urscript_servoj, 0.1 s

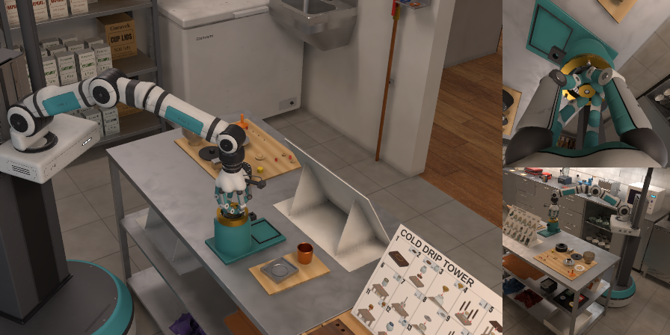R joints -4 58 51 1 71 147, 778 51 940, 1 1 -100, -80 -59 -1, 24, tips 0 -18 146, 12 -18 145, 19 -5 140, 9 19 141, -14 14 140. Torso joints 662. Base. Camera 1499 -1420 2146, -34 77 -54, 91 42 1
servoj([-0.0643, 1.0068, 0.8863, 0.0145, 1.2397, 2.5659])
rq_move(217)
set_thumb([0.000, -0.018, 0.146])
set_index([0.012, -0.018, 0.145])
set_middle([0.019, -0.005, 0.140])
set_ring([0.009, 0.019, 0.141])
set_little([-0.014, 0.014, 0.140])
set_torso([0.662])
set_base([0.000, 0.000, 0.0000])

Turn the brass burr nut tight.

servoj([-0.0657, 1.0110, 0.8751, 0.0056, 1.2526, 2.5717])
rq_move(218)
set_thumb([0.000, -0.017, 0.145])
set_index([0.011, -0.017, 0.144])
set_middle([0.019, -0.003, 0.140])
set_ring([0.008, 0.020, 0.141])
set_little([-0.013, 0.014, 0.140])
set_base([0.000, 0.000, 0.0001])
